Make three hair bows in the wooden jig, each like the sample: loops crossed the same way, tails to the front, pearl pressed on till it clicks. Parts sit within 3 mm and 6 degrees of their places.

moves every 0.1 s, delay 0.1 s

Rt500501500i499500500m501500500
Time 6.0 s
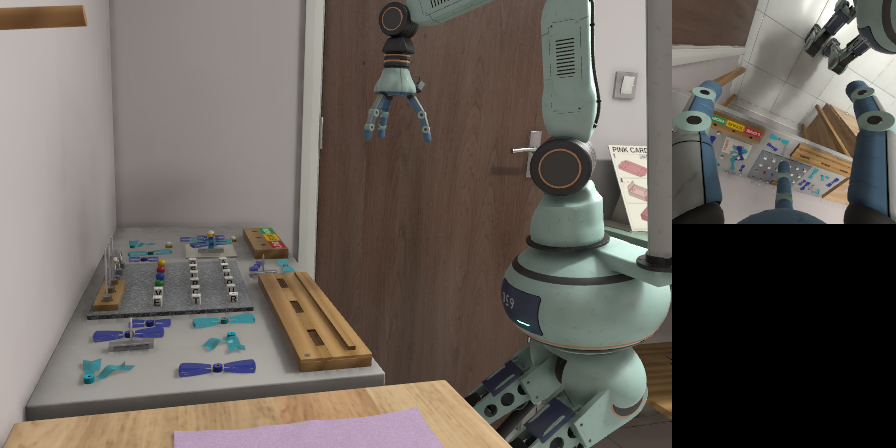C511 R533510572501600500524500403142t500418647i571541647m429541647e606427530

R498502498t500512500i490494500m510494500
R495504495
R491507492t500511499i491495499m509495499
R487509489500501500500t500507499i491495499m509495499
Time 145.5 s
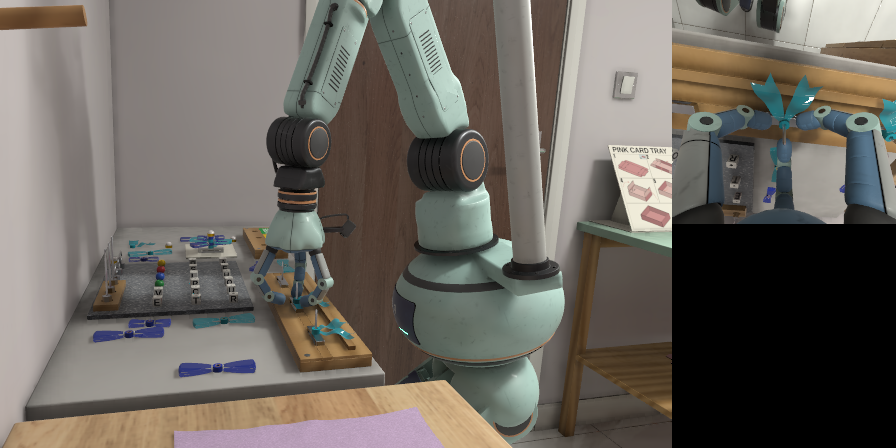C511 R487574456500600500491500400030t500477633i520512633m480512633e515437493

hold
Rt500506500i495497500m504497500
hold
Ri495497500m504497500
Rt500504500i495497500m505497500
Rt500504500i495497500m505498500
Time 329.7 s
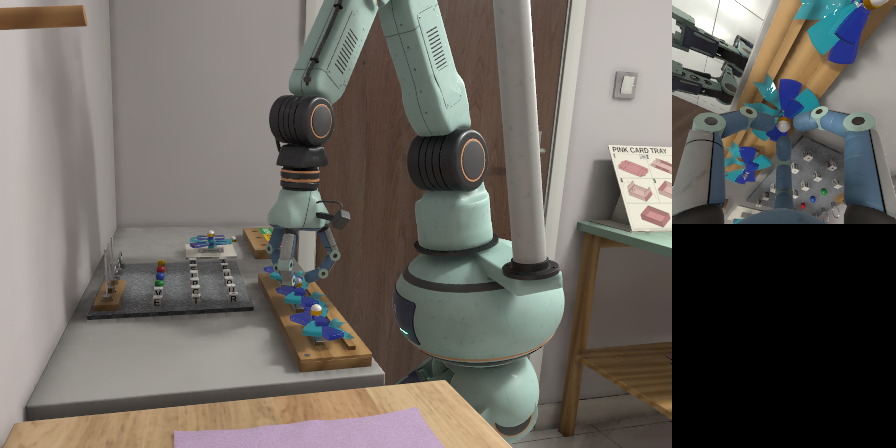C511 R488565457500600500404500471026t500479633i518510632m482510633e521434498

R491490522500496500500t500484510
R486494535500494500500
R482497546500492500500t500496503
R479499554501489500500
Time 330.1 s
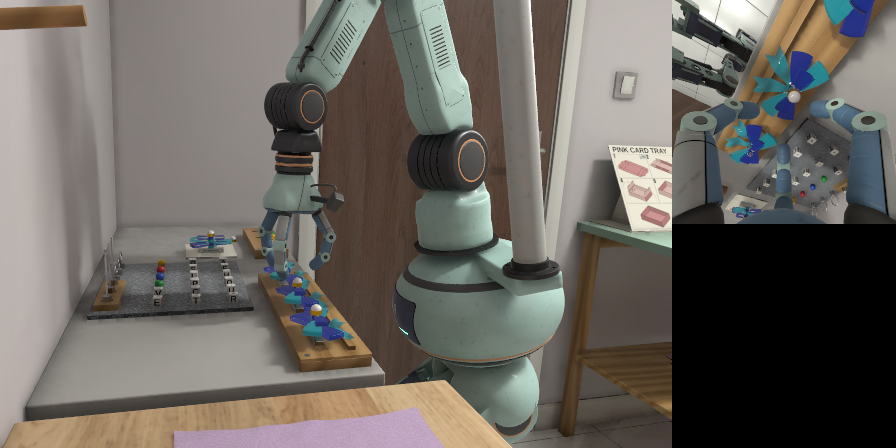C511 R484561465500600500406500466066t500460643i536521644m464521644e525431504

R477500558501486501500
R476501560501485501500t500498500
R477500559501484500500
R477500559502483500500
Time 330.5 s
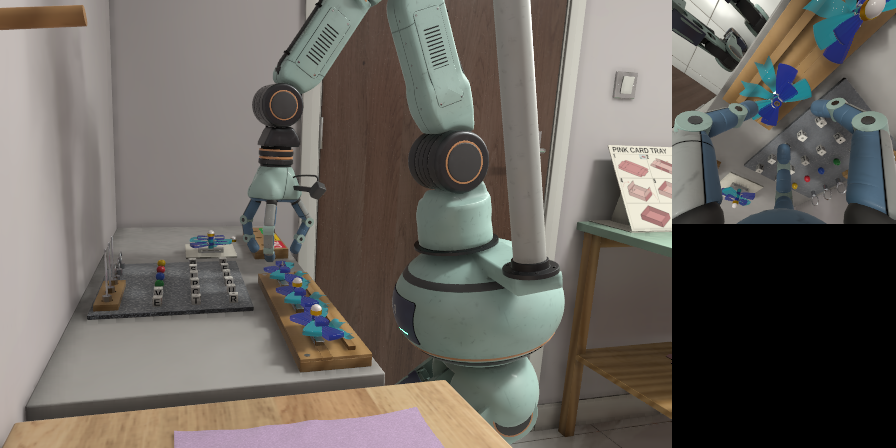C511 R474560489500600499414500449068t500459644i536521644m463521645e525430510

R476501559502482501500
R476501560501481501500
R477500559501481500500
R477500560502481500500
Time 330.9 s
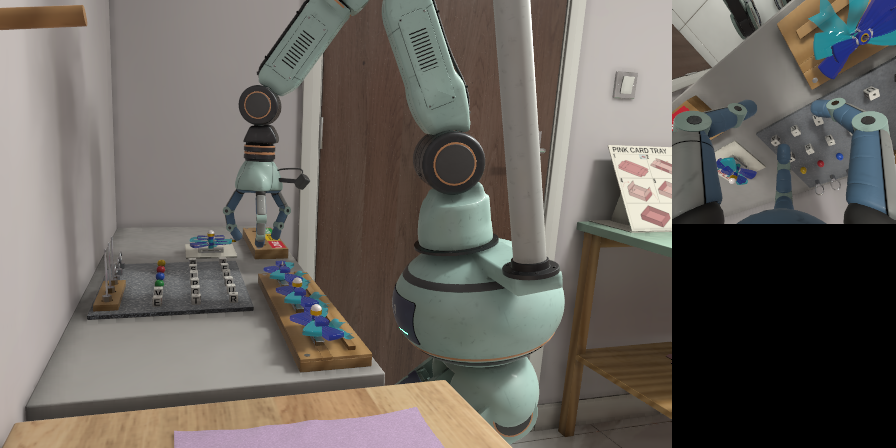C511 R463560514500600499430499428069t500458644i536521644m463521645e520432514

R476500561502481500500
R476500559501481501500
R476501560501482501500
R477501559501483500500
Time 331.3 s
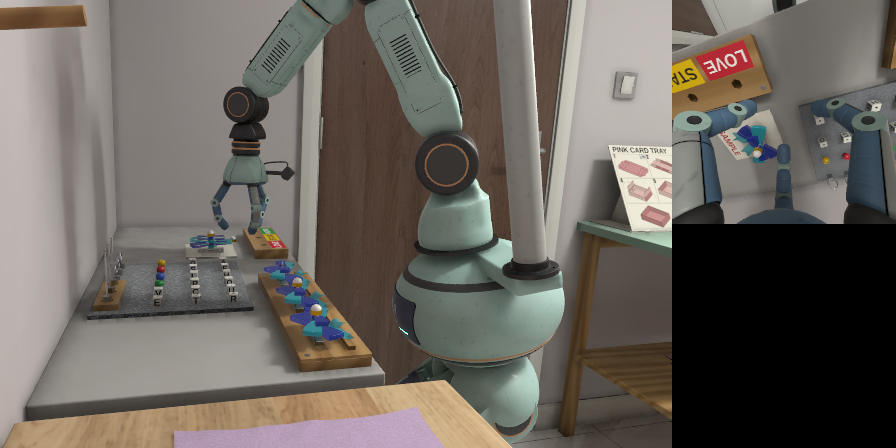C511 R452560540500600499454499411069t500458644i536521644m463521645e511436521

R477501557502484500500
R478501554502485501500
R480500549501487501500
R483501542501490500500
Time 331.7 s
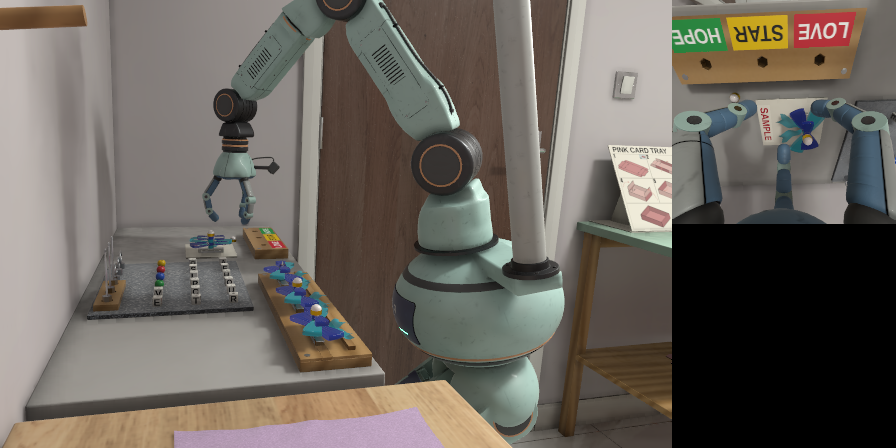C511 R442561564500600499476499403069t500458644i536521644m463521645e502443531

R486504535501492500500
R488507529501494500500
R491512523501496500500
R493517517500496500500
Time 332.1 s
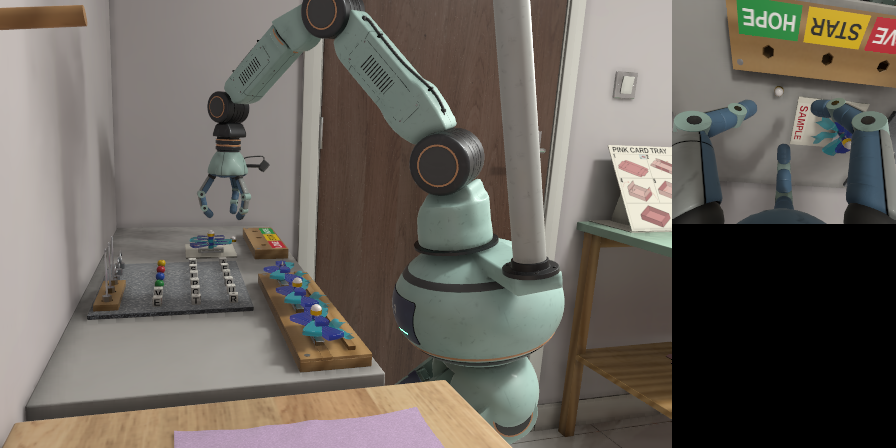C511 R435562579500600500488500401069t500458644i536521644m463521645e495451540

R496520511500496501500
R498520506
R499515502501499500500
R499509500
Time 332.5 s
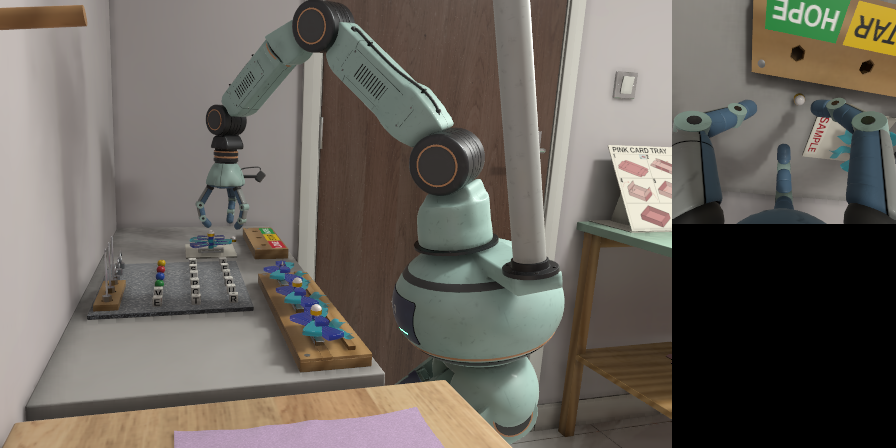C511 R433570585500600499493499400069t500458644i536521644m463521645e491456545

R500504500
hold
hold
hold
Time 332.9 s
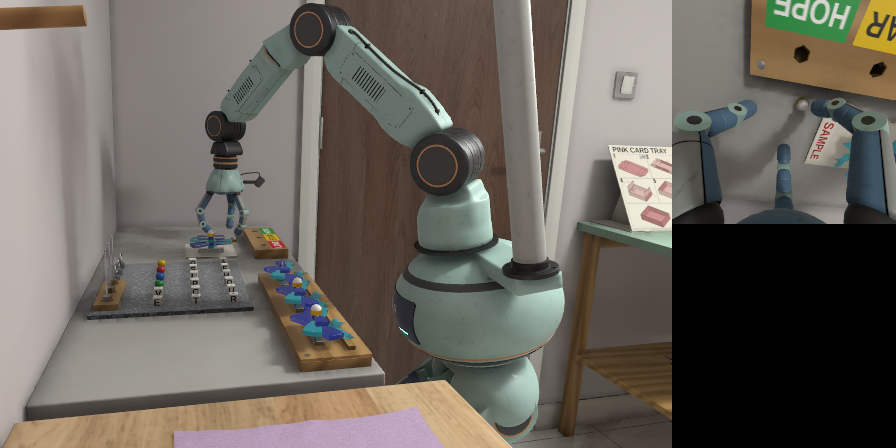C511 R433573585500600500494500400069t500458644i536521644m463521645e490458545

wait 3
R501504498
R502507497
R501510497
R499510500
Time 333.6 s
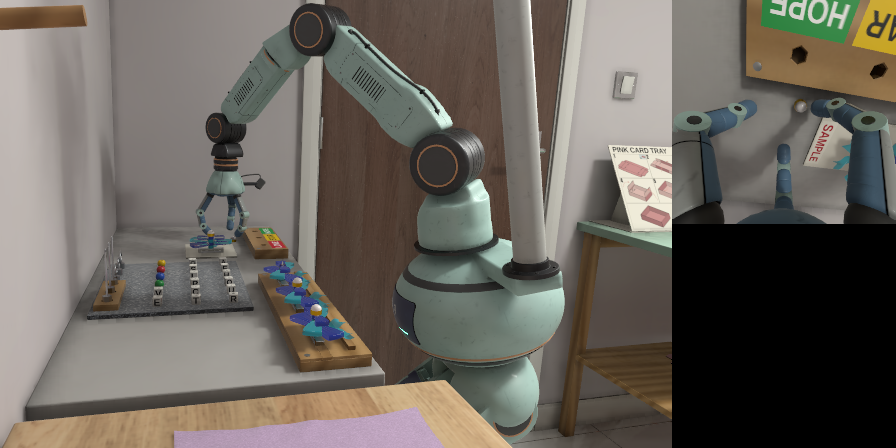C511 R433574584500600500494500400069t500458644i536521644m463521645e490458545

R495507504
R492503507
R490501509
R490500509
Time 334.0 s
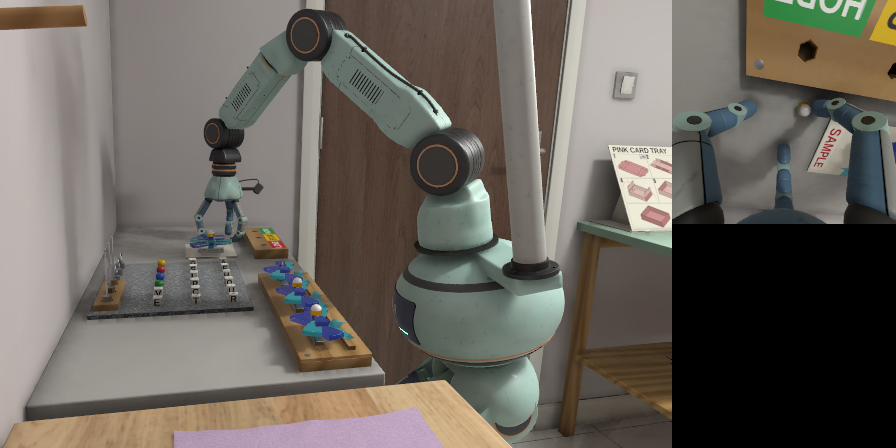C511 R431577585501600500494500400069t500458644i536521644m463521645e488461546

R492500507
R494500505500500501500
R497500502
hold
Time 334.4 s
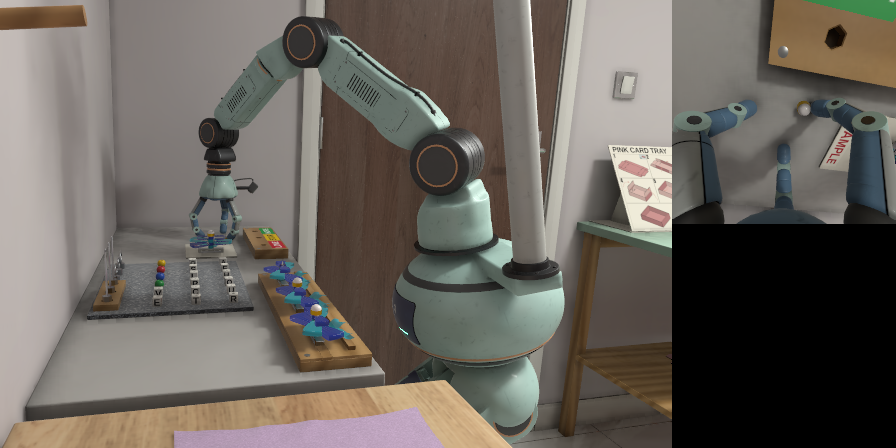C511 R428577588500600500494500400069t500458644i536521644m463521645e486464548

hold
R500500500
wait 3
R500497500
R500494500t500504497i495497493m505497493
R500493500t500510493i490494488m510494488
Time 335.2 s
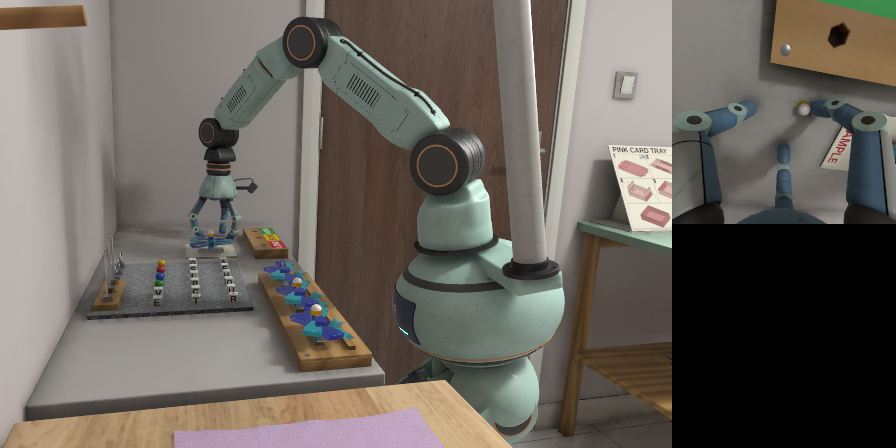C511 R427577588500600500494500400069t500458644i536521644m463521645e486463548

R501493500t500512489i490494489m510494489
R502493499500502500500t500510492i491494494m509495494
R504494498500504500500i491495498m509495498
R505496497500505500500t500503499i495497500m505497500
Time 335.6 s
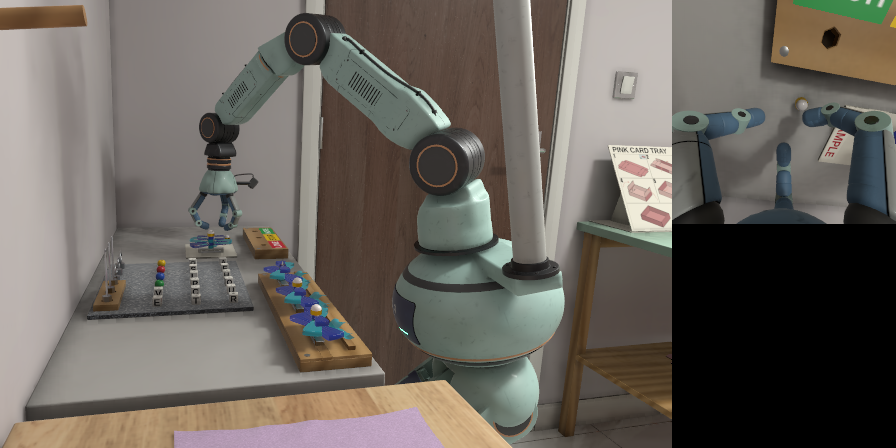C511 R428573588500600500493500400043t500470634i525515633m474515633e487462547

R506498497500505500500t500503499i496498500m505498500
R506499496500505500500t500505499i498499500m503499500
R507500496500506500500t500503500i499500500m501500500
R506501496500506500500t500506497i494496496m506496495
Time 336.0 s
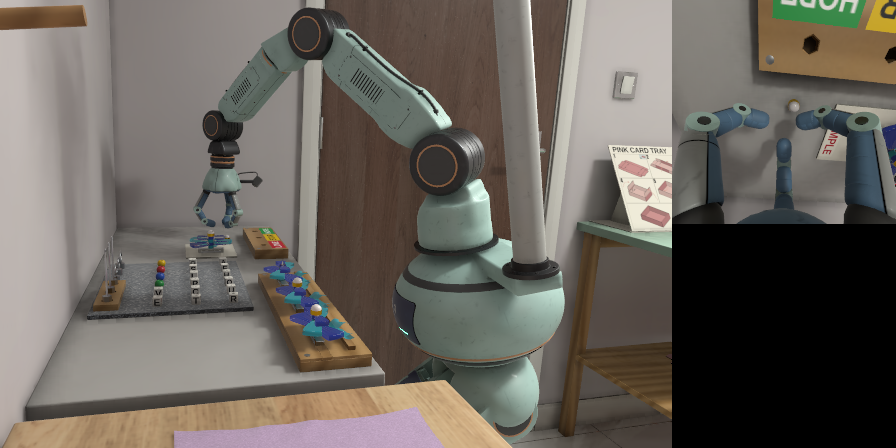C511 R430572587500600500485500401031t500475633i520511633m481511633e489459546

R506503497499506499500t500503500i499499500m501499500
R504505498499506500500t500505498i493496496m507495496
R503507498500505500500t500500501i502501502m498501502
R503507498500504500500
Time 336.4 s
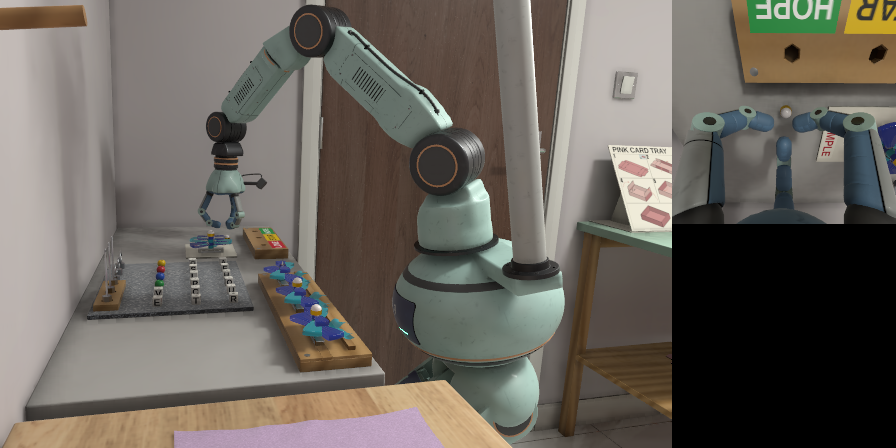C511 R433574586500600500476499403022t500480632i516509631m484509631e490458546

R502507499500503500500
R501507500t500499501
R500506500
hold
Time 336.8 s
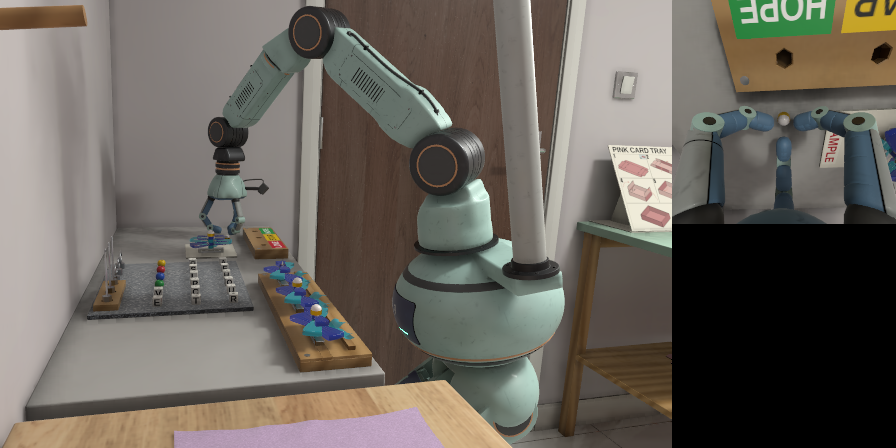C511 R434577585500600500472500404025t500479632i518510632m482510632e489459546

hold
R500500500
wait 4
R500505500
R500509500
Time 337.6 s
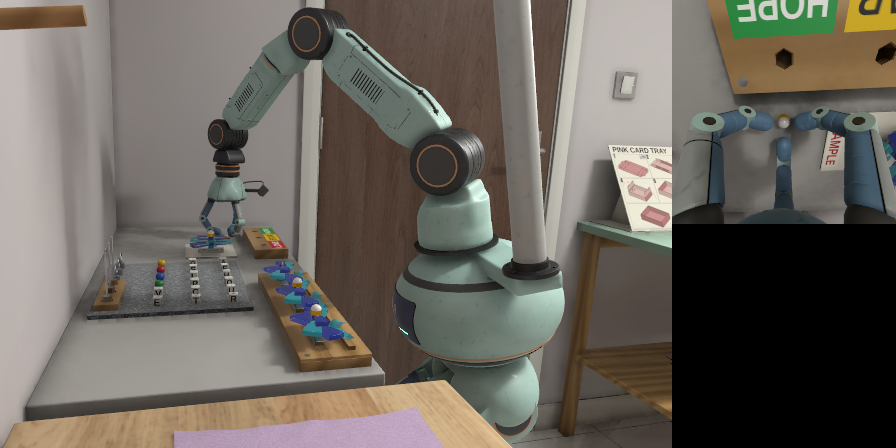C511 R434578585500600500472500404026t500479633i518510633m482510632e489459546

R500509500
R500507500
R500505500
hold
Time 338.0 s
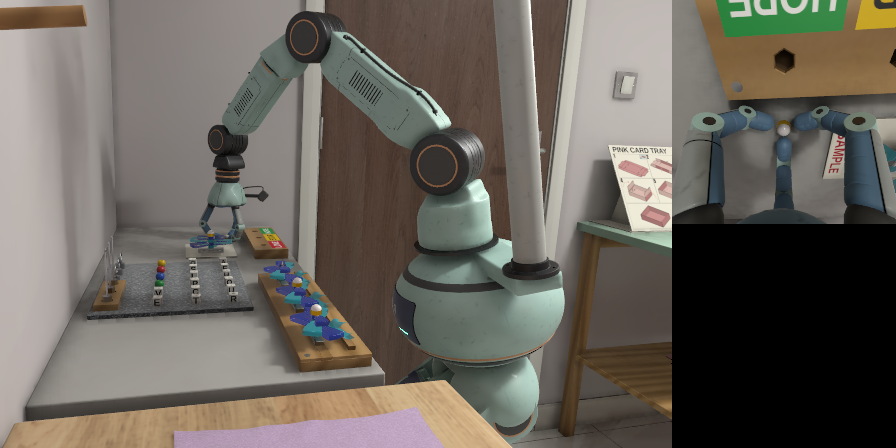C511 R434581585500600500472500404026t500479632i518510632m482510632e488461547

Rt500505500i496498500m504498500
hold
hold
Rt500503501i496498501m504498501
Rt500503501m504498501
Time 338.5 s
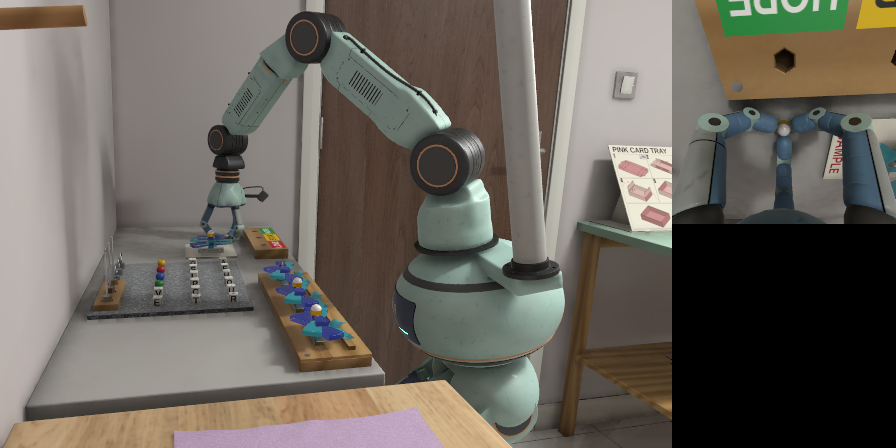C511 R434581585500600500472500404018t500483632i515508632m485508632e487461547

Rt500503501i497498501
Rt500499500i501500500m504498500
Rt500500499i499499499m501499499
hold
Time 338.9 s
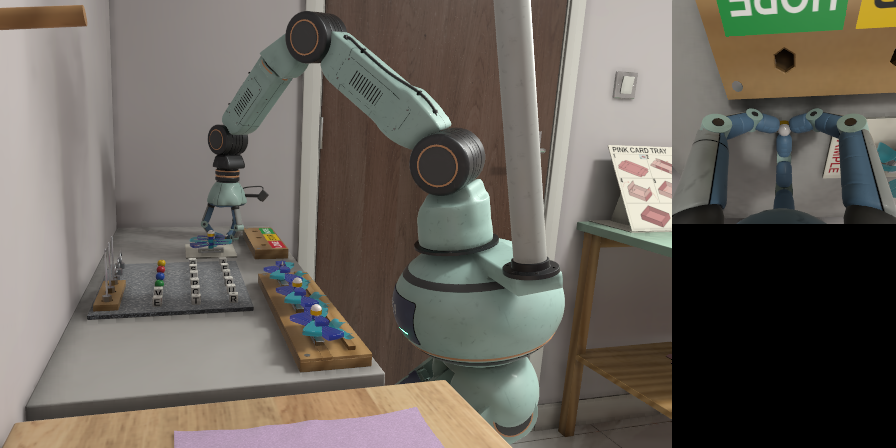C511 R434581585499600500472500404013t500485633i513507633m488507633e488461547

hold
hold
hold
R501501500
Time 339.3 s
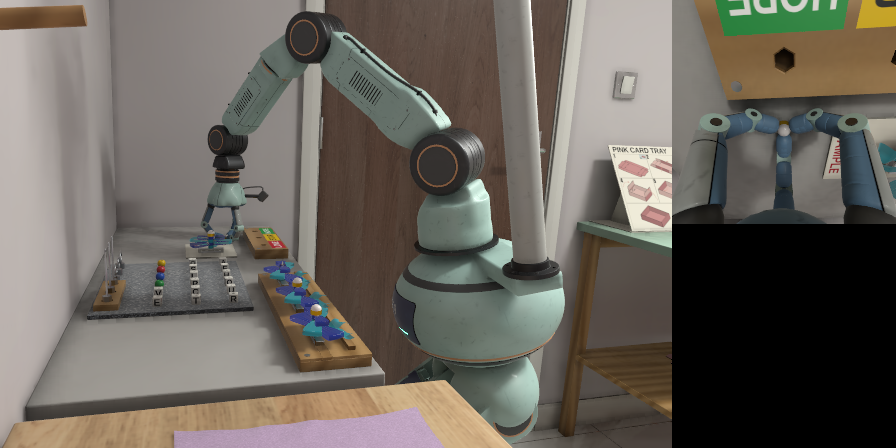C511 R434581585499600500472500404013t500485632i513507632m488507632e487461547

R501499500
R500495500
R500489500m501500500
R501478498
